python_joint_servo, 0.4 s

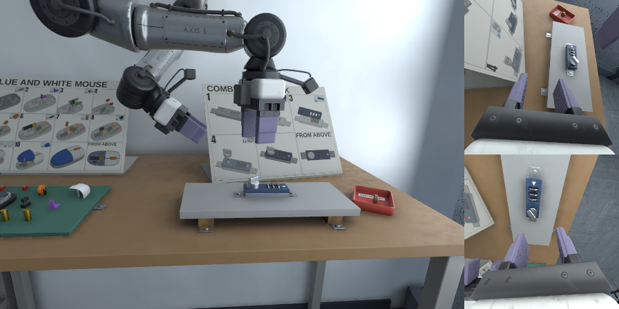R joints -16 -9 -38 95 -17 -87 158, 214 44 177, 0 0 -100, 85 -52 0, 50. L joints -36 2 -54 80 -84 -85 -56, 35 67 153, 62 54 -57, 66 -76 0, 48. Torso joints 697. Base. Camera 480 -409 275, -56 78 -26, 81 59 3
right.servo_j([-0.286, -0.156, -0.667, 1.654, -0.294, -1.520, 2.761])
right.gripper.move(0.050)
left.servo_j([-0.627, 0.042, -0.941, 1.399, -1.458, -1.488, -0.978])
left.gripper.move(0.048)
torso.move(0.697)
base.move(0.000, 0.000, 0.000)

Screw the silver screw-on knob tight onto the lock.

finish()
